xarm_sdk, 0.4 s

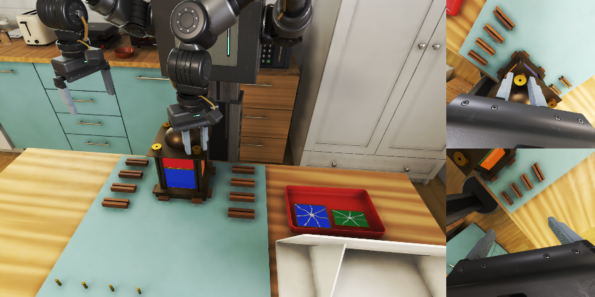R 458 -232 273, 0 0 -100, 95 -31 0, 110. L 506 61 195, 0 0 -100, 57 -82 0, 32. Base. Camera 1005 224 610, -77 -14 -63, -19 98 1
right.set_servo_cartesian([458.0, -232.0, 272.7, 179.9, 0.1, 71.8])
right.set_gripper_position(847)
left.set_servo_cartesian([505.9, 60.6, 194.6, 179.9, 0.0, 35.0])
left.set_gripper_position(245)
base.move(0.0, 0.0, 0.0)

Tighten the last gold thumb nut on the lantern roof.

right.set_servo_cartesian([458.0, -231.7, 272.7, 179.9, 0.1, 71.8])
right.set_gripper_position(850)
left.set_servo_cartesian([506.1, 61.2, 194.1, 180.0, 0.1, 87.4])
